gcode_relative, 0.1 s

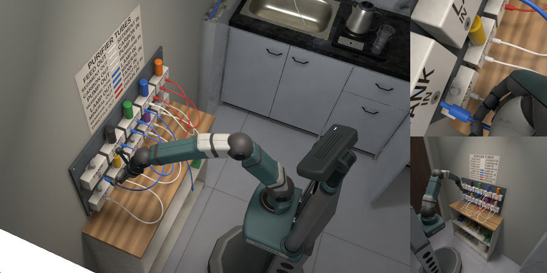R 690 259 1083, 50 69 -53, 6 -63 -77, 0, tips 17 38 107, 19 53 108, 7 45 62. Base. Camera 115 889 2517, 18 -57 -80, -92 -38 6

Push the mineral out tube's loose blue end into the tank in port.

G91 G1 X1.9 Y-0.4 Z-1.0 A0.0 B0.0 C0.0 S0.1
